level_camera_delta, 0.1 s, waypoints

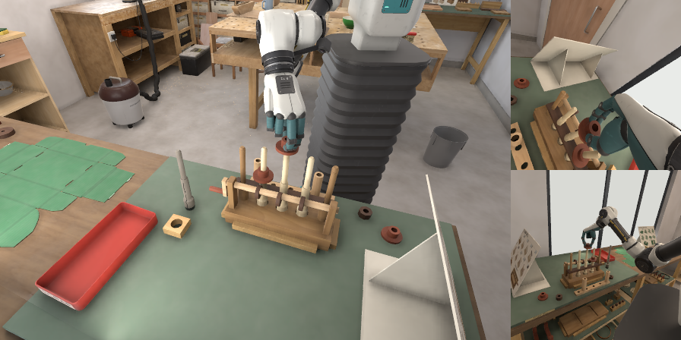R 75 331 495, 0 100 0, 18 0 -98, 21, tips 16 28 125, 24 63 126, 7 64 126, -10 41 61, -21 40 55. Base. Camera 607, 0 65 76, 100 -1 0

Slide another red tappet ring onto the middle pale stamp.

R500499500501500500485t500503499i500497499m500498499r500499502l501500501 B500500500
